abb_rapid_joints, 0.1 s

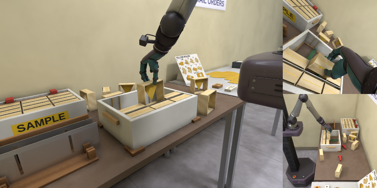R joints 13 35 27 123 57 -26 -58, 512 58 990, 3 -8 -100, 100 -3 3, 35, tips 15 22 124, 23 71 125, 6 71 125, -10 43 56, -22 42 51. Torso joints 797. Base. Camera 20 496 1145, 75 -59 -31, -63 -78 -5
MoveAbsJ [13.0,34.9,26.9,122.6,57.1,-26.5,-57.8], vmax, fine, tool0;
g_MoveTo 34.6;
Set_thumb [15.2,21.8,124.4];
Set_index [23.4,71.4,125.2];
Set_middle [6.4,71.3,125.3];
Set_ring [-9.9,42.9,56.2];
Set_little [-21.9,42.1,50.8];
Set_torso [796.8];
Set_base [0.0,0.0,0.0];

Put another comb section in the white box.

MoveAbsJ [14.5,44.1,28.2,121.8,46.0,-33.0,-50.0], vmax, fine, tool0;
g_MoveTo 19.6;
Set_thumb [16.1,33.7,122.2];
Set_index [22.8,66.3,124.3];
Set_middle [6.1,65.3,123.9];
Set_ring [-10.0,43.2,56.1];
Set_little [-21.6,42.1,50.7];
Set_base [0.1,-0.1,0.0];
